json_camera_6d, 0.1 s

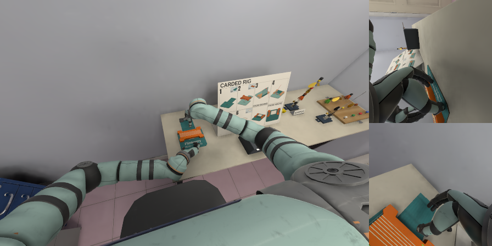R 23 -5 720, -1 69 72, -24 -70 67, 42, tips 12 11 105, 17 66 105, 3 66 106. L 26 129 663, -18 -19 96, -95 27 -13, 49, tips 13 -8 104, 18 -69 106, 3 -70 105. Base. Head -15 51. Camera 628, 2 -58 -81
{"right": {"position": [0.023, -0.005, 0.720], "rotation": [-0.970, 0.172, -0.171, -0.243, -0.703, 0.669], "gripper": 0.042, "thumb": [0.012, 0.011, 0.105], "index": [0.017, 0.066, 0.105], "middle": [0.003, 0.066, 0.106]}, "left": {"position": [0.026, 0.129, 0.663], "rotation": [0.234, 0.945, 0.228, -0.955, 0.268, -0.129], "gripper": 0.049, "thumb": [0.013, -0.008, 0.104], "index": [0.018, -0.069, 0.106], "middle": [0.003, -0.070, 0.105]}, "base": [0.000, 0.000, 0.000], "head": [-0.260, 0.891]}

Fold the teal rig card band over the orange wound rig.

{"right": {"position": [0.014, -0.032, 0.748], "rotation": [-0.969, 0.188, -0.162, -0.246, -0.647, 0.722], "gripper": 0.038, "thumb": [0.012, 0.014, 0.105], "index": [0.018, 0.063, 0.105], "middle": [0.003, 0.064, 0.106]}, "left": {"position": [0.024, 0.135, 0.673], "rotation": [0.227, 0.950, 0.213, -0.953, 0.262, -0.150], "gripper": 0.049, "thumb": [0.025, -0.009, 0.104], "index": [0.025, -0.070, 0.106], "middle": [0.004, -0.070, 0.105]}, "base": [0.000, 0.000, 0.000], "head": [-0.260, 0.891]}
